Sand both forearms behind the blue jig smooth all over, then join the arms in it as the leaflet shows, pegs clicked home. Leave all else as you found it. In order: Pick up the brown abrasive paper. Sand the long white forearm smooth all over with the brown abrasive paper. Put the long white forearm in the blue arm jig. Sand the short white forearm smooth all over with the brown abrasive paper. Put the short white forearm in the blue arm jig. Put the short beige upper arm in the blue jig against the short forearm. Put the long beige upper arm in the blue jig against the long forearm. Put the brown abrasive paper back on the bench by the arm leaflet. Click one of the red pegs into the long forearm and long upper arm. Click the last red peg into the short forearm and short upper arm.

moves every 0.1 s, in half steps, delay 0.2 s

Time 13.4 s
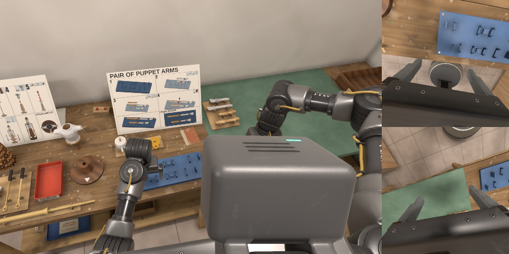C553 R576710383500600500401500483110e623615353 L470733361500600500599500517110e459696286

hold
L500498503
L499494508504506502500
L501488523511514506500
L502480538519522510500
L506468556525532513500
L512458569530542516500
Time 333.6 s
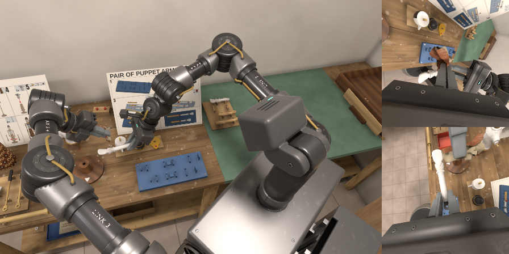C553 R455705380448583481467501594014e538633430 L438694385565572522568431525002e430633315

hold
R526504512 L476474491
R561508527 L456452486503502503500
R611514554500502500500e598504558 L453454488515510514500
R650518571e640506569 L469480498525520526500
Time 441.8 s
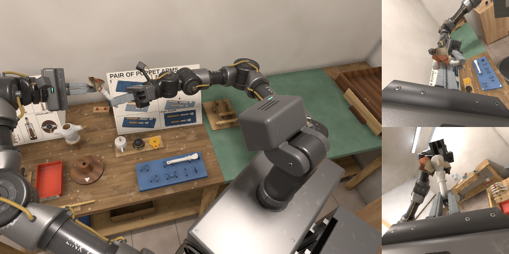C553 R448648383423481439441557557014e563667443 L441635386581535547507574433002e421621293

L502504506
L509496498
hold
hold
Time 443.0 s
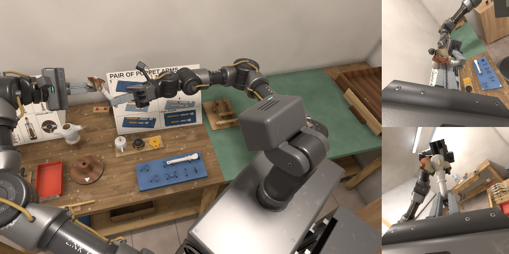C553 R448648382423481439441557557014e563667443 L440636387581535547507574433002e421621294

R491504514
R492502512
R491502514
R492504512
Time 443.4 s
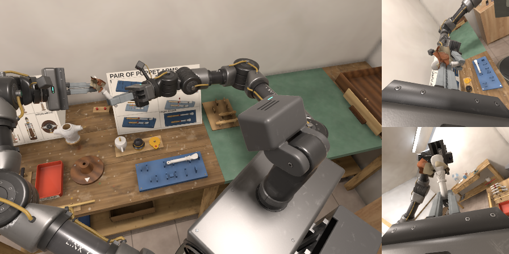C553 R447648384423482439441557557014e563666442 L440636387581535547507574433002e421621295

R494504511
R494504511
R495504510
R495506510
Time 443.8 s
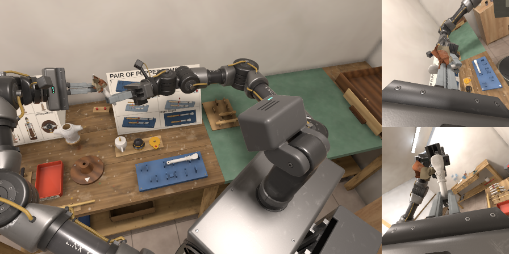C553 R445649386422482440442558557014e562667442 L440636387581535547507574433002e422621295

R495504510
R495504510
R496504511
R496506511
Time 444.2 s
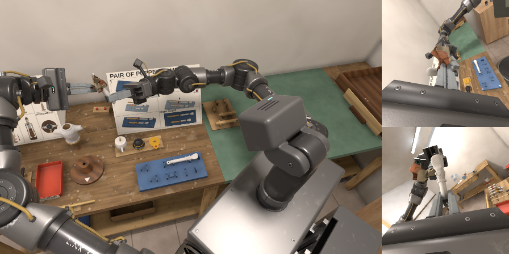C553 R444650388422482440442558557014e562667442 L440636387581535547507574433002e422621295

R496506511
R496504511
R496504511
R496504511
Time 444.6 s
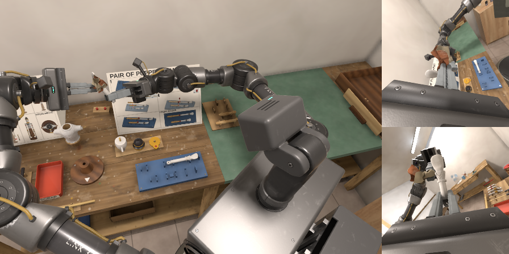C553 R444651390422482440442558557014e562667442 L440636387581535547507574433002e422621295

R496504511
hold
hold
R500500500
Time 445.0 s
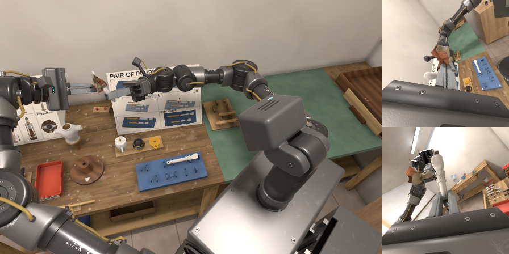C553 R443652393422482440442558557014e561668442 L440636387581535547507574433002e422621295

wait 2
R507502496504496499500 L496500493494506508500
R513504494507492496500 L489502488489510515500
R517504493510490496500 L485500492487512519500
R517504493510490496500 L485504498490508516500
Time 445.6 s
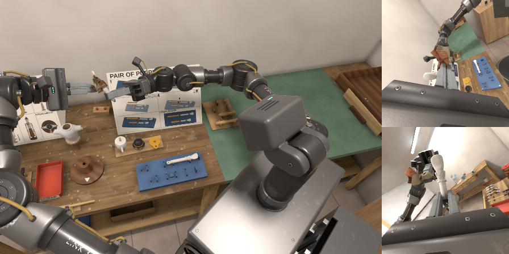C553 R443652392423483438441557557014e562666442 L439637386581539544503572431002e424616297

R515504490510488496500 L484508503491508514500
R513506491510488496500 L486512505491506514500
R512506489510490496500 L492516507491506514500
R515506492509490495500 L501516507494504511500
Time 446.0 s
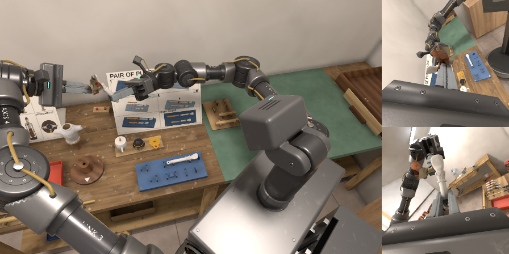C553 R447653391428489432438555557014e563663443 L436638386579550536492567426002e431610304

R513502494 L511516509495504507500
R506500498 L514514509497502505500
L514512509
L512510508
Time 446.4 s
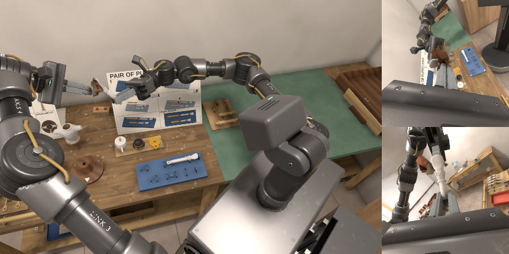C553 R449654390431494428437553556014e563660444 L437641387576556532485563424002e434609308

L510508505
L507506502
L506504500
hold
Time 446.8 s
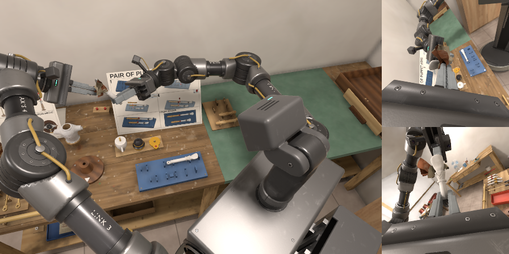C553 R449654390431494428437554556014e563660444 L438642389576557531485562423002e434609308

hold
hold
L500500503
L495504507
L500500503
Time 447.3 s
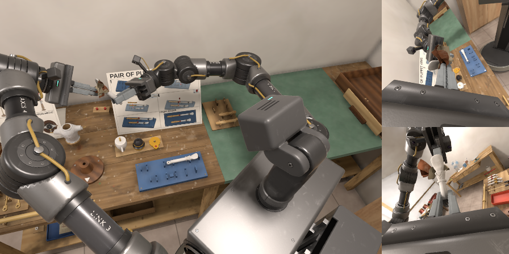C553 R449654390431494428437554556014e563660444 L439643389576557531485562423002e434610308

L512490489
L511488491
L494504505
L488510511
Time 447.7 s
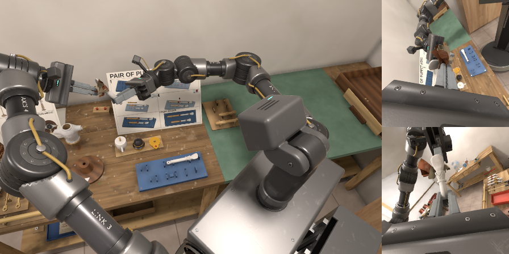C553 R449654390431494428437554556014e563660444 L440642388576557531485562423002e433609306

L504498499
hold
L497502503
L492508507
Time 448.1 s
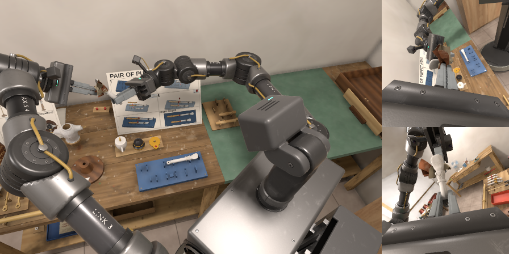C553 R449654390431494428437554556014e563660444 L439642389576557531485562423002e434609307

L506496498
L512490495
L495502504
hold
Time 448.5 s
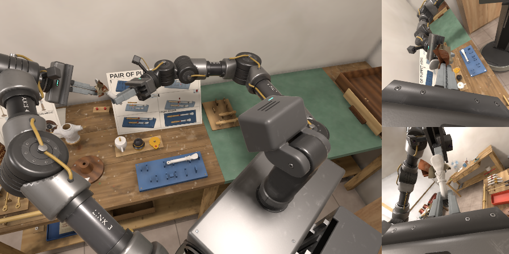C553 R449654390431494428437554556014e563660444 L439642389576557531485562423002e434609307

L507498496
L513492494
L495502504
L491508508
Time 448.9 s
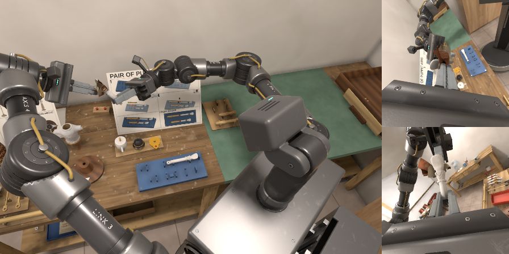C553 R449654390431494427437554556014e563660444 L440642389576557531485562423002e434609307

L506496498
hold
L498504504
L492508509
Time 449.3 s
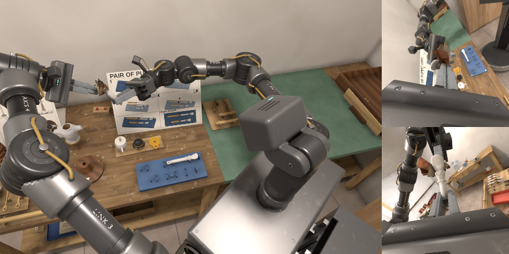C553 R449654390431494428437554556014e563660444 L439642389576557532485563423002e434609307

L507496499
hold
L497502503
hold
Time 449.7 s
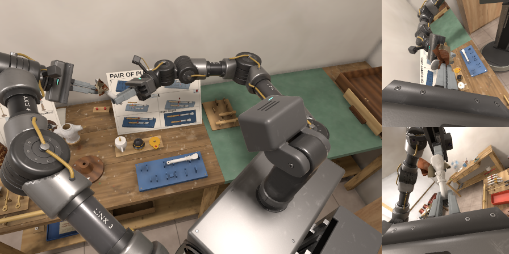C553 R449654390431494428437554556014e563660444 L440642390576557531485562423002e434609307

L507498496
R498498504501500502500 L513494494
L500504506
L492508509
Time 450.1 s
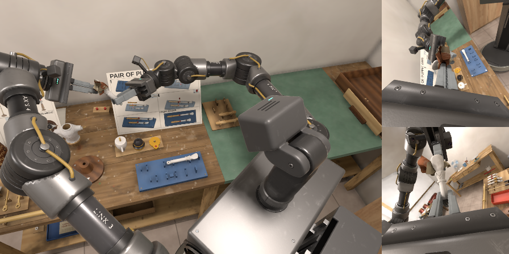C553 R449654390431494427437554556014e563660444 L440642390576557532485563423002e434609307

L507496496
L512492492
L495504504
L488512511
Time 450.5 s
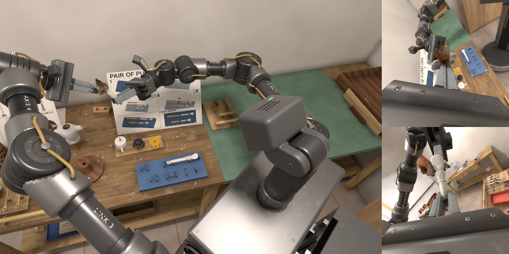C553 R449654390431494428437553556014e563660444 L440642390576557531485562423002e434609308

L498506507
R498500501 L509496498
hold
hold
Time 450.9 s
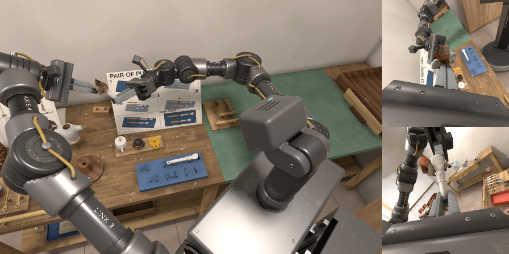C553 R449654390431494428437553556014e563660444 L439642391576557531485563423002e435610309

hold
hold
hold
hold
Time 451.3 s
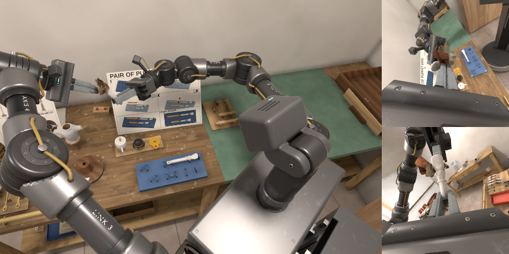C553 R449654389431494428436553556014e563660444 L439642390576557532485563423002e435609309

hold
L503500500
L498504504
L495506507
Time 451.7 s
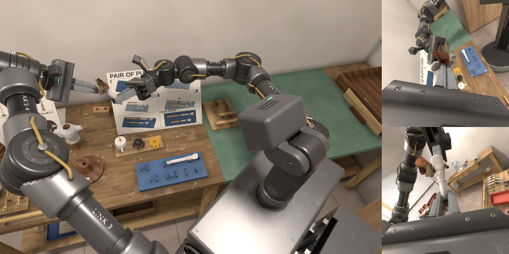C553 R449654390431494428436553556014e563660444 L439642390576557531485562423002e435609309

L506498498
L516490488
L506498498
L488508511
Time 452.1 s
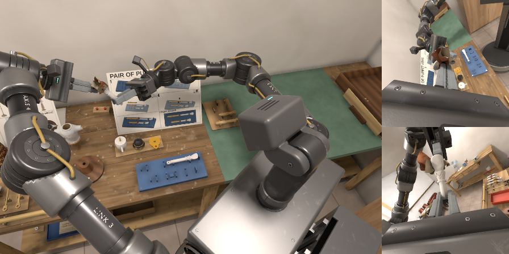C553 R449654390431495428436553556014e563660444 L439642390576557531485562423002e434609308

L495506507
L512494495
L507496496
L492508507
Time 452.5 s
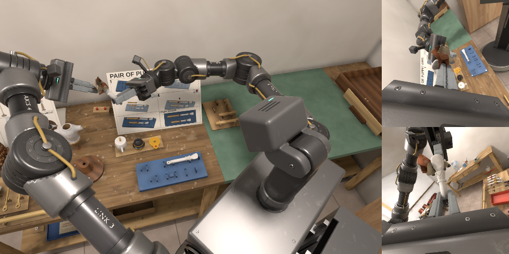C553 R449654390431495428437553556014e563660444 L439642391576557531485563423002e435609309

L498504504
L512494495
L507500499
L491510508
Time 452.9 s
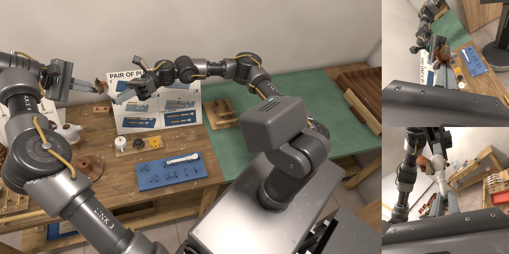C553 R449654390431495428437553556014e563660444 L439641391576557532485563424002e435609309

L498504504
L515494492
L507498496
L491510508
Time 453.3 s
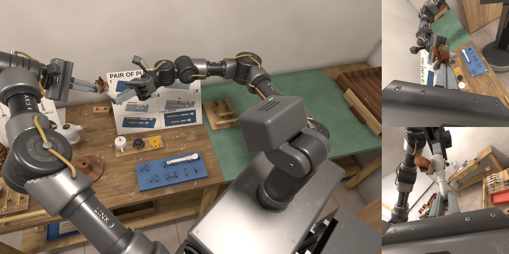C553 R449654390431495428437553556014e563660444 L439641391576557532485563423002e435609309

L498504504
L513494494
L509498498
L491510508
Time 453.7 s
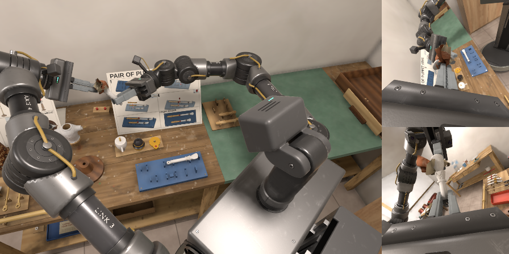C553 R449654390431495428437553556014e563660444 L439641391576557532485563423002e435609309

L498504504
L513494494
L507498499
L492510507
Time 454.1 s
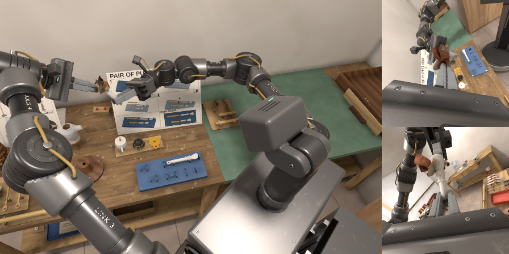C553 R449654390431495428437553556014e563660444 L439641391576557532485563423002e435609309

L498504504
L513494494
L507500499
L491510508
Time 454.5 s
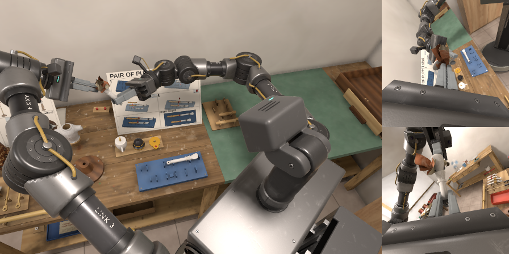C553 R449654390431495428437553556014e563660444 L439641391576557532485563423002e435609309

L498504504
L515492492
L506496498
L491510508
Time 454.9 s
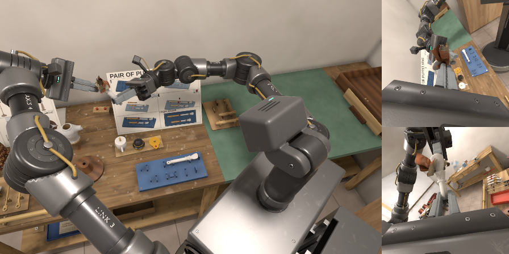C553 R449654390431495428437553556014e563660444 L440641391576557532485563423002e435609309

L498506504
L513494494
L506496498
L491508508
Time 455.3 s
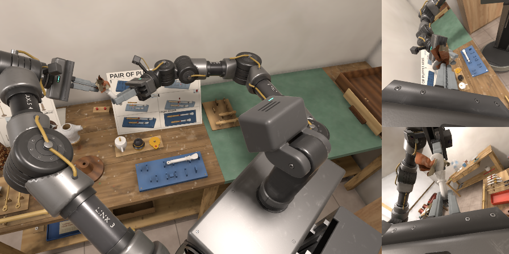C553 R449654390431495428437553556014e563660444 L440641391576557532485563423002e435609309

L498504504
L513494494
L507498496
L491508508
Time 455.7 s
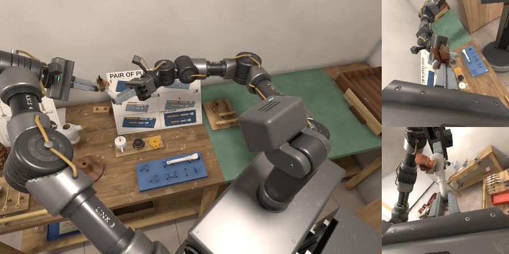C553 R449654390431495428436553556014e563660444 L440641392576557532485563423002e435609309

L498504504
L513492494
L509498498
L492508509
